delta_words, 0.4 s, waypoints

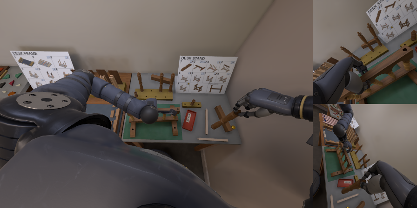R 304 381 169, -6 100 7, -66 -9 75, 0, tips 15 38 124, 16 59 126, 7 44 67, -10 41 60, -21 40 54. L -17 616 285, 0 100 2, 3 2 -100, 19, tips 15 -30 124, 24 -63 125, 6 -63 125, -10 -42 56, -22 -41 51. Base. Head 27 62. Camera 801, 0 88 47, 100 0 0

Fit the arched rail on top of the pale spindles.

R right 0t500505499i501495499m500500500r500500499l501500500 L left 1 down 6 away 1 tipaway 1 close 15t501488496i499507498m500507497r500500500l501500500
